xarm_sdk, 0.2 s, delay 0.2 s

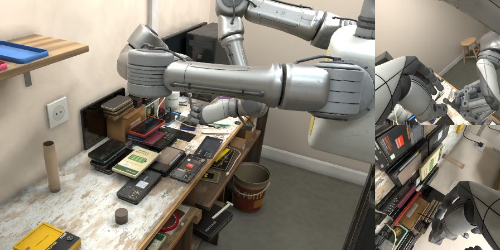R 540 -82 169, 86 -45 -23, 43 89 -14, 0, tips 18 40 122, 20 61 123, 7 49 68, -11 46 60. L 564 -66 268, -22 -14 -97, 33 92 -21, 26, tips 15 -29 134, 25 -72 135, 6 -72 135, -11 -73 131. Camera 80 967 710, 37 -81 -46, -90 -44 5
right.set_servo_cartesian([540.3, -82.5, 168.7, -147.4, 74.5, -174.0])
right.set_gripper_position(0)
right.move_thumb(17.9, 40.2, 122.3)
right.move_index(19.7, 61.2, 123.4)
right.move_middle(7.0, 48.6, 68.1)
right.move_ring(-11.3, 46.3, 60.2)
left.set_servo_cartesian([564.0, -65.8, 268.0, -167.8, -8.9, 158.3])
left.set_gripper_position(217)
left.move_thumb(15.1, -29.4, 134.2)
left.move_index(24.6, -71.7, 135.5)
left.move_middle(6.4, -72.4, 135.0)
left.move_ring(-11.2, -72.7, 131.3)

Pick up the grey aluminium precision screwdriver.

right.set_servo_cartesian([540.4, -82.2, 168.7, -147.3, 74.5, -173.9])
right.move_thumb(17.0, 47.3, 119.4)
right.move_index(20.7, 54.1, 120.1)
right.move_middle(6.9, 48.6, 68.0)
left.set_servo_cartesian([555.9, -69.3, 232.3, -166.3, -8.5, 158.4])
left.set_gripper_position(216)
left.move_thumb(15.5, -29.3, 134.3)
left.move_index(24.6, -71.9, 135.5)
